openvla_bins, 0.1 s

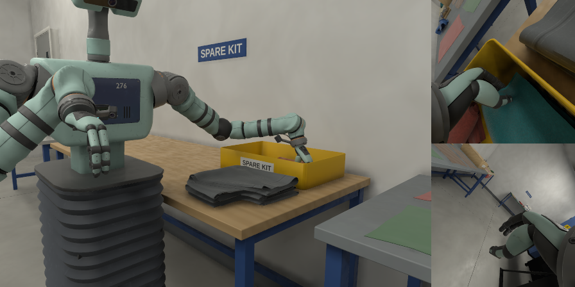R -198 44 533, 17 98 -10, 51 -18 -84, 37, tips 13 14 104, 17 64 105, 3 64 105. L 324 125 1205, -17 92 35, -64 -37 67, 2, tips 13 -31 104, 17 -46 105, 3 -46 105. Base. Camera 349, 0 -99 -16

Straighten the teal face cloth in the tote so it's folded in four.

128 128 128 128 128 128 117 128 128 128 128 128 128 128 128 128 128 126 128 128 128 128 0 128 128 128 128 128 128 128 128 128 128 128 128
